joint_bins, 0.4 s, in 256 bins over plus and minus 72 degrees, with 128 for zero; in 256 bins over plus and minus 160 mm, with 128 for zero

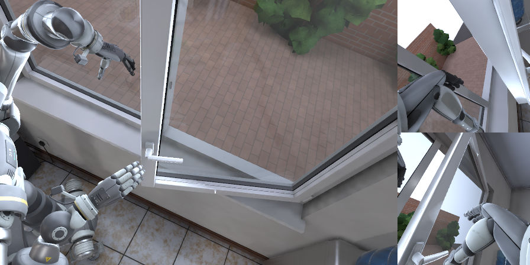R joints 14 93 27 130 66 -35 67, 448 -261 1530, 72 49 -50, 60 -8 79, 81, tips 13 -10 103, 18 89 104, 3 90 105, -11 90 102, -24 88 86. L joints 143 15 -93 62 -77 98 -132, 497 36 1608, 0 0 -100, -100 0 0, 81, tips 13 10 103, 18 -89 104, 3 -89 105, -11 -90 102, -24 -88 86. Torso joints 366. Camera 410 -556 2208, 35 44 -83, 91 -38 18

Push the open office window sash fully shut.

138 119 91 124 61 166 172 255 128 128 128 128 128 128 128 128 128 128 128 128 128 128 128 128 128 128 128 128 128 128 255 128 128 128 128 128 128 128 128 128 128 128 128 128 128 128 128
